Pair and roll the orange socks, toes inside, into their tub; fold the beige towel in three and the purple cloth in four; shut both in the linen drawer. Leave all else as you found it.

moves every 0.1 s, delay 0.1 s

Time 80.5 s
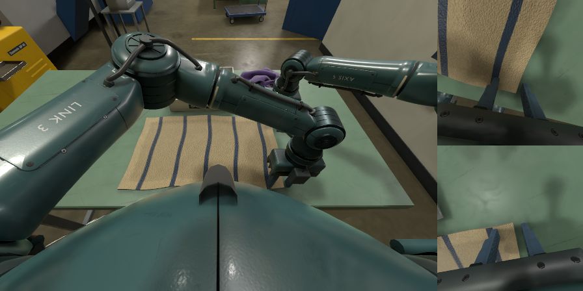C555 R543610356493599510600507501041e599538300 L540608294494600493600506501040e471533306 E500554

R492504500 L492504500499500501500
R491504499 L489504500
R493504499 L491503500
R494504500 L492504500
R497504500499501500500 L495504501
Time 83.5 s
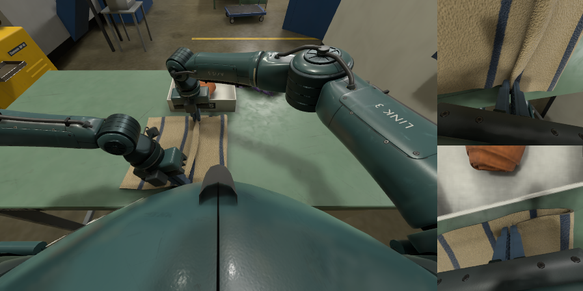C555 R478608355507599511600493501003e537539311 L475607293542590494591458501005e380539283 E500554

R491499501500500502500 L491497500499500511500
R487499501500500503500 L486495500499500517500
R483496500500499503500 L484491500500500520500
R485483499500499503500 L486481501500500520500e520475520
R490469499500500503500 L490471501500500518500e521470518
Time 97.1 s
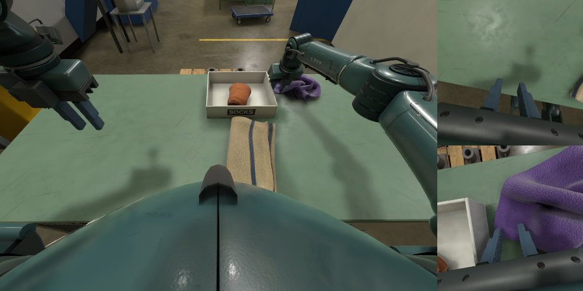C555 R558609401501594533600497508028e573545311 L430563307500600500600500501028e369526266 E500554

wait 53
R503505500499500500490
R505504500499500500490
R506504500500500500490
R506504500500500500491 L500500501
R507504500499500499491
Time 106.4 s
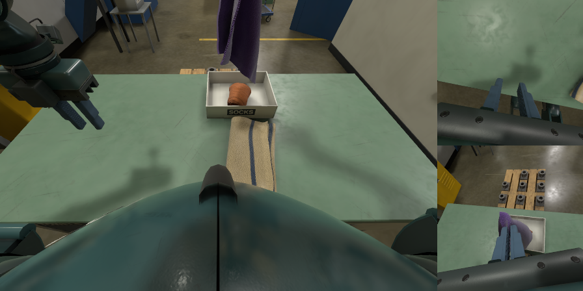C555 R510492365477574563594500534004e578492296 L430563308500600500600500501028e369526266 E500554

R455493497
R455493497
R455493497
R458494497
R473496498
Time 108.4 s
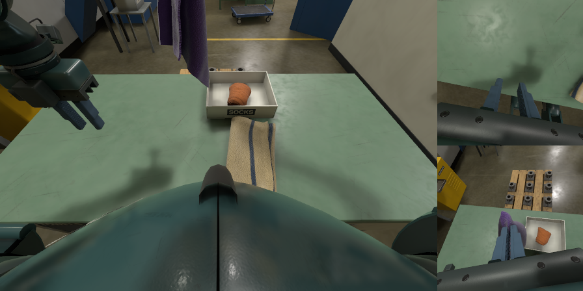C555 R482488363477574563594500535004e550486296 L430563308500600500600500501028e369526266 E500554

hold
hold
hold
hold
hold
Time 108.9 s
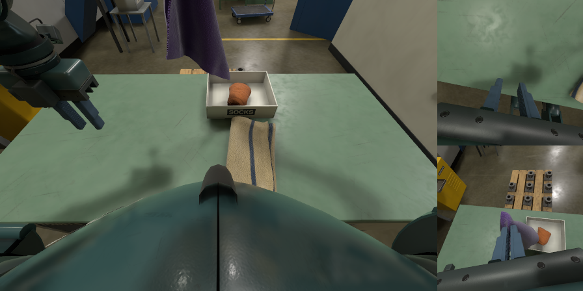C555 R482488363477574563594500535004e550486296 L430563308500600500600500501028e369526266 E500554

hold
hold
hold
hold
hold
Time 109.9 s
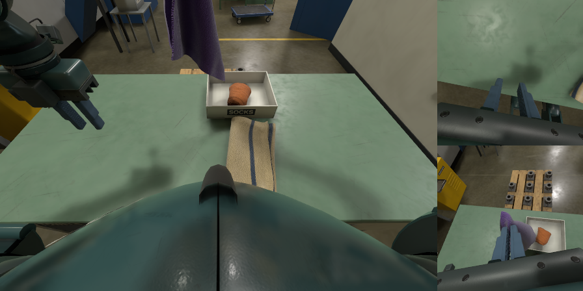C555 R482488363477574563594500535004e550486296 L430563308500600500600500501028e369526266 E500554

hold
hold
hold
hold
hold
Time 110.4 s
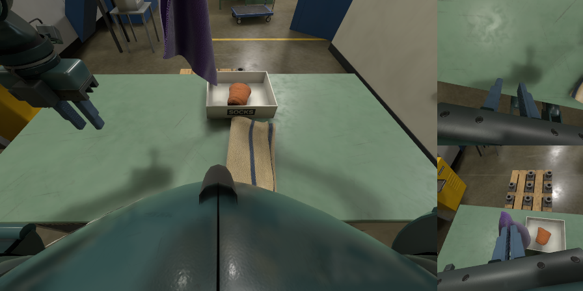C555 R482488363477574563594500535004e550486296 L430563308500600500600500501028e369526266 E500554

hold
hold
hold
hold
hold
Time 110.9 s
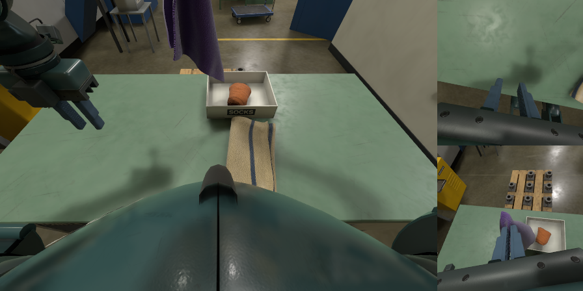C555 R482488363477574563594500535004e550486296 L430563308500600500600500501028e369526266 E500554

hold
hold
B500502500
B499505500
B499509500
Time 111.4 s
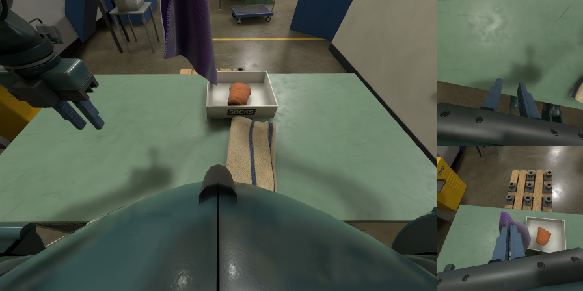C555 R482488363477574563594500535004e550486296 L430563308500600500600500501028e369526266 E500554

B498514500
B498518500
B498522500
B497525500
B497529500
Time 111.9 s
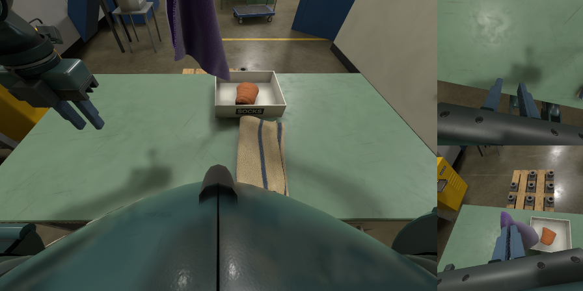C555 R482488363477574563594500535004e551486296 L430563308500600500600500501028e371526266 E500554

B497531501
B496534501
B496536500
B496538500
B496538500
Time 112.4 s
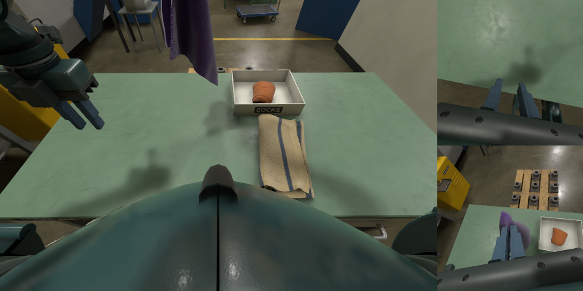C555 R482488363477574563594500535004e552486297 L430563308500600500600500501028e371526266 E500554

B495539500
B495539500
B496539501
B496538501
B496537500
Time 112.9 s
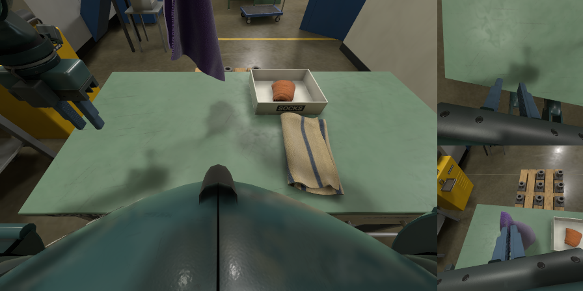C555 R482488363477574563594500535004e550486296 L430563308500600500600500501028e369526266 E500554

B496536500
B497533500
B497530500
B497527500
B497524500
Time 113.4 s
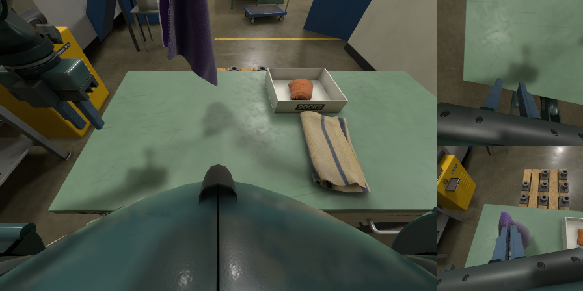C555 R482488363477574563594500534004e552486296 L430563308500600500600500501028e371526266 E500554

B498521501
B498516501
B498512500
B499508500
hold
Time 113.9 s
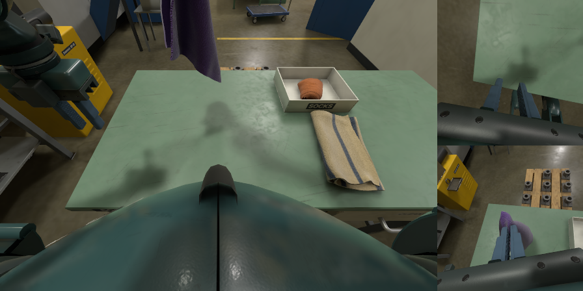C555 R482488363477574563594500534004e551486296 L430563308500600500600500501028e370526266 E500554

hold
hold
hold
hold
hold
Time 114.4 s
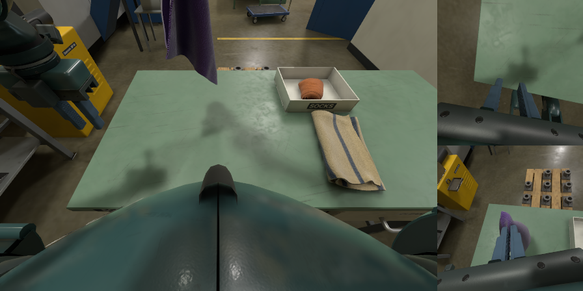C555 R482488363477574563594500535004e550486296 L430563308500600500600500501028e369526266 E500554

hold
hold
hold
hold
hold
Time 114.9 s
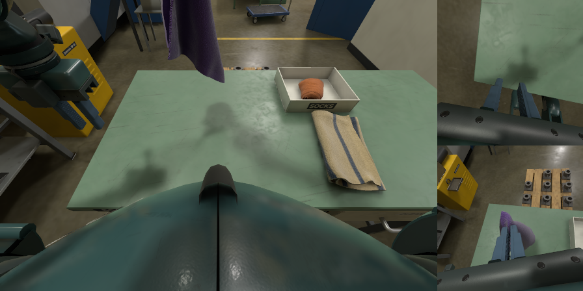C555 R482488363477574563594500535004e550486296 L430563308500600500600500501028e369526266 E500554

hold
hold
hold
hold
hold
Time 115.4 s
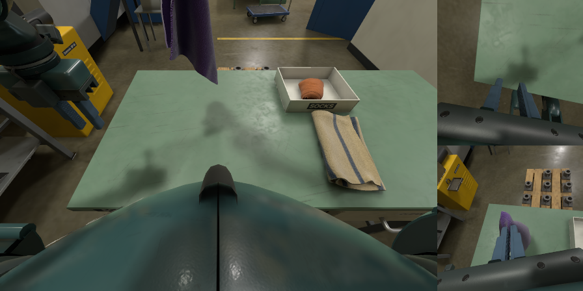C555 R482488363477574563594500535004e550486296 L430563308500600500600500501028e369526266 E500554

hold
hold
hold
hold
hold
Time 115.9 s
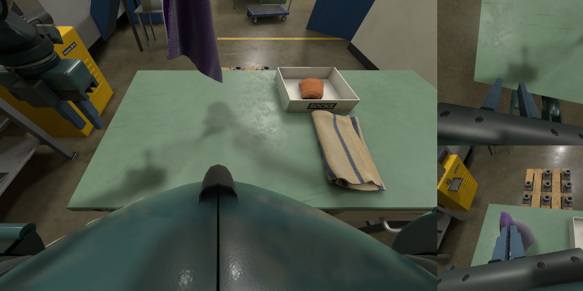C555 R482488363477574563594500535004e550486296 L430563308500600500600500501028e369526266 E500554

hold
R495514512 L500500500500500500516
R490528524
R490536527
R494535521
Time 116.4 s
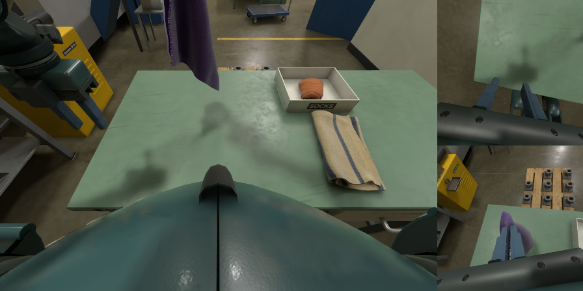C555 R479495369477574563594500534004e548489298 L430563308500600500600500501044e369526266 E500554

R504536507499500500500
R513538494497500499500
R522539482496499499500
R527540475496499498500
R529540472495500498500
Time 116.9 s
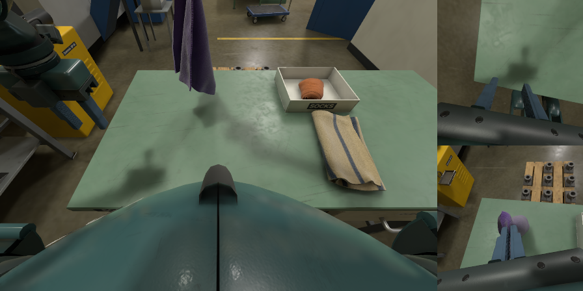C555 R485515368477577560594500535004e558497304 L430563308500600500600500501044e369526266 E500554

R529540472494500498500 L501500501
R530540471494500498500 L508502505500498500500
R531540471493500498500 L519504510500495500500
R531540471493500497500 L532506517500492500500
R530540472493500497500 L542508523500490500500
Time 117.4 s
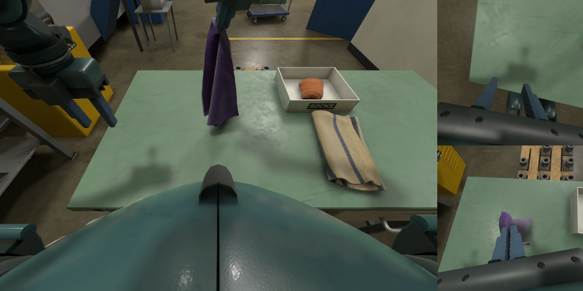C555 R501536353480583552594500534004e580505303 L435564311500600500600500505044e371525270 E500554

R530539471494500497500 L548509526500488500500
R531539471493500498500e531514488 L549509527501488500500
R530539472493500498500 L549509527501488500500
R529538473493500498500 L547509526501488500500e541495534
R528537474493499497500 L539507521501490500500
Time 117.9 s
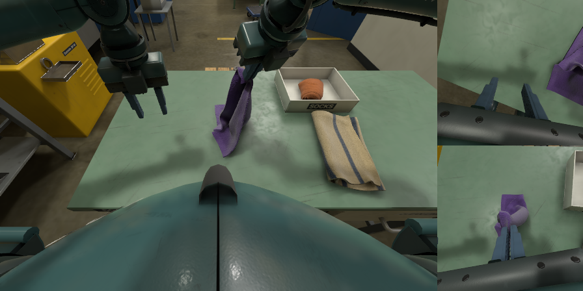C555 R516557338484589543594500534004e596513298 L460569324500600500596500526044e389523292 E500554

R527534475492499497500 L528505516501493500500
R526533475492500497500 L514502508
R525533475492500497500 L505501503
R526533475492500496500
R526533476492500496500
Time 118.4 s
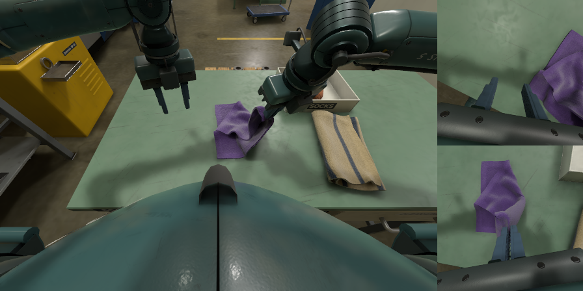C555 R530575324488595530594500535004e608522290 L470571330500600500594500534044e401522301 E500554

R526533476492500497500e517511482 L499500500
R526533475492500497500
R526532475492500497500
R524531477492500497500
R515520486
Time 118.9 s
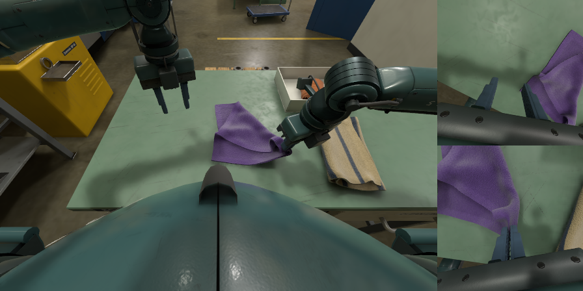C555 R544592311494599516594500534004e617529281 L470571330500600500594500534044e401522301 E500554

R506507495
hold
hold
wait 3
R500499501
L499500499
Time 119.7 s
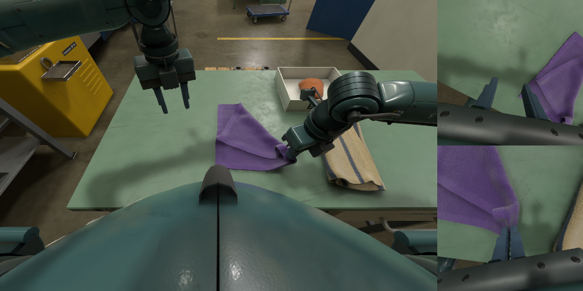C555 R547595309495599513594500534004e620531278 L470571330500600500594500534044e401522301 E500554

hold
L500500500
hold
R500503500498500499540 L504503507501504499500
R500508499495500498500 L511510518503512498500
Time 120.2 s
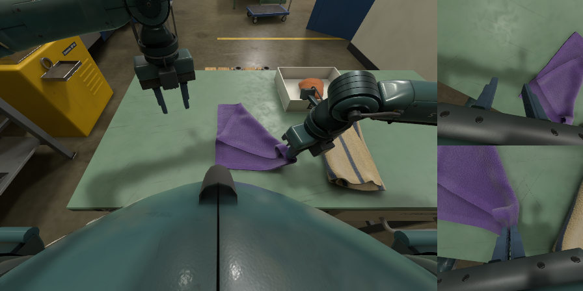C555 R547595309495599513594500534005e620531278 L470571330500600500594500534044e400522301 E500554

R501512498493500498500 L517515528504519498500
R501514498493500497500 L519517531505521498500
R496507498493498497500 L519516531505521497500
R488494498495495498500 L518516530505521497500
R477482499497492499500 L518516530505521497500e518506508
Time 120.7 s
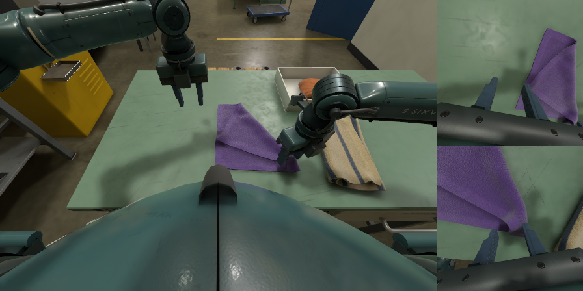C555 R546600308500600501593500536044e616533283 L479578344506600507600494500044e408527305 E500554

R468475499499490500500 L519515530506521497500e519508508
R459479500500489500500 L519515530506521497500e519509507
R454491499501489499500e459491535 L519516530505521497500e522512506
R450502498501489498500e452494536 L519516530505521498500
R449507498502489498500 L519516529506521497500
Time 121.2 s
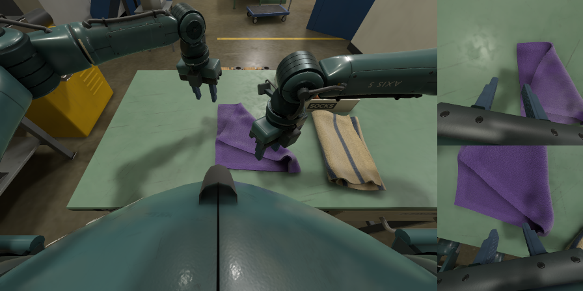C555 R526592307501600501585498553044e602528297 L489587360514598512592491463044e418532309 E500554

R448510498502489498500 L519516529506521497500
R448510498502489498500 L519515530506521497500
R455513498501490499500 L517518526505518498500
R466519499501493499500 L513523519503513498500
R480525499501496500500 L508527511502508499500
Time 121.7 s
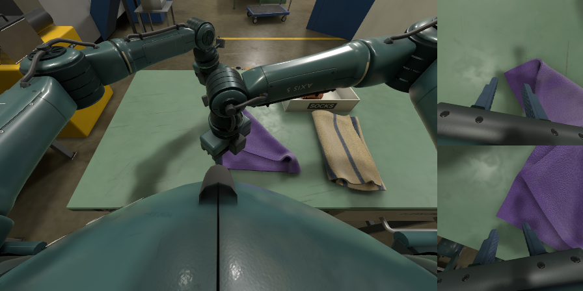C555 R501597307505600504573494568044e574529311 L498596375523596514573493432044e432539312 E500554

R491530500 L503531505
R498528500 L501528501501501500500
R500521500 L501520500
R500512500 L499511500
hold
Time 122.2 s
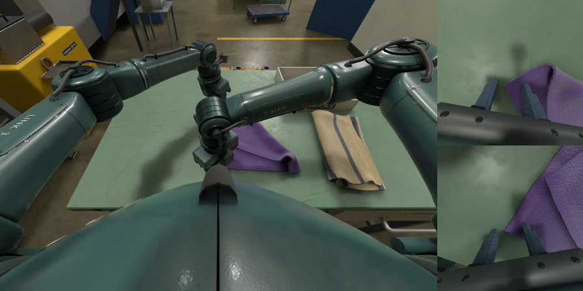C555 R498610307505600505572493569044e567537313 L500608377524596515569493428044e438547312 E500554

L499507500
hold
hold
R502504502500500500460 L501506499499500500460
R504503504500500500460 L502504497499500500460e499497500
R506503506500500499460 L504504495499500499460
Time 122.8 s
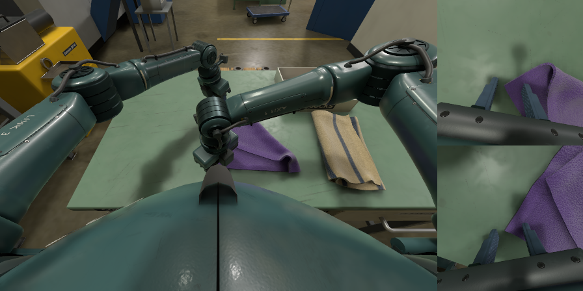C555 R497610307504600505571494570042e567537313 L500608377524596516570494428043e438547312 E500554

R506503505500500500468 L504504495499500500467
R505503504 L503504496
R505503504 L503504496
R505504504 L503504496
R505503504 L503504496
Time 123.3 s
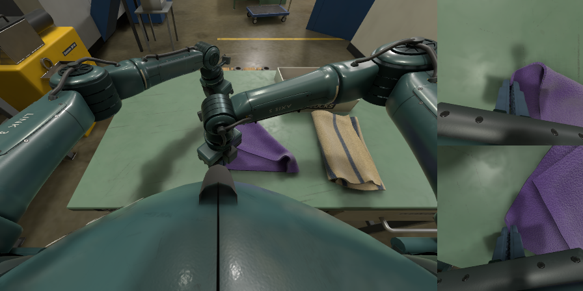C555 R500610309505600506572493570003e570536312 L502607375525596515569493428005e438546312 E500554

R504501504 L502502497
R503496502 L501497498
R502482501 L501483498
R502467500 L500467498500499500500
R504460499500498500500 L497460495499495500500
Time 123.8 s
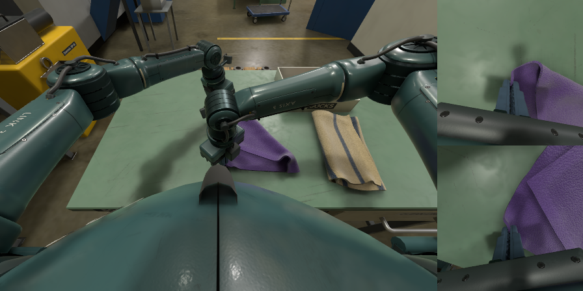C555 R501607310504600505572493570003e571535311 L503605373524596514569493428004e437545311 E500554

R507462497499495500500e509476496 L492462490497491501500
R511464495499492500500 L487465484496484502500
R514466493499490500500 L483466480495478503500
R516467491498488500500 L481468477494475504500
R516468491498488501500 L480469476493474504500e483474496
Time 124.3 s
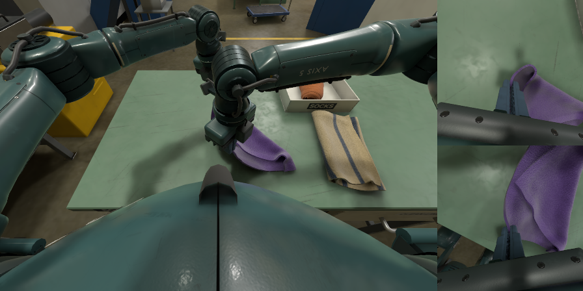C555 R506587308504600505564494577003e578523309 L498586367519597515583492446004e429535312 E500554

R516468492498488501500 L480470475493474504500e484474495
R516468492498488500500 L479469475493474504500e486478495
R515468492498488500500 L480469474493475503500
R515470492499488501500 L481470474493475503500
R514471493499488501500 L482471473493474504500
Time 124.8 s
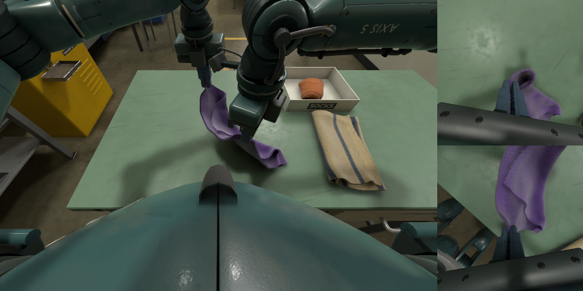C555 R514570304501600502546498589003e588516303 L488569353507599509599494489004e420523309 E500554

R514472495498488500500 L483471471493474504500
R512472496498488500500 L484472470495474503500
R512473496499488500500 L484473470497474502500
R511474497500487500500 L485475469498474501500e481483488
R510476498500487500500 L486476468499473500500e480483486
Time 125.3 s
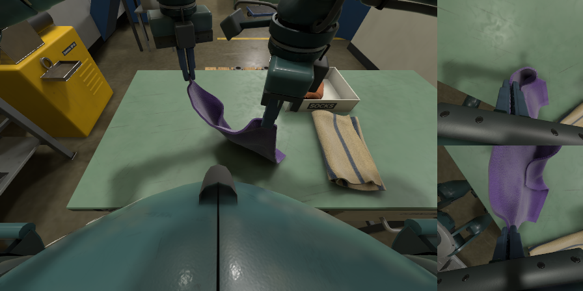C555 R521555301500600500526500597003e595512298 L479554338500600501594500535004e412515305 E500554

R509477499500488500500 L487477468499473500500e481485486
R509478499500488499500e505491493 L488478467499473500500e482485485
R509478500500488500500e505486490 L488478466500473500500
R508479501500488500500e505484489 L488478465500473500500
R508479501500488500500e504483488 L488478465500474500500
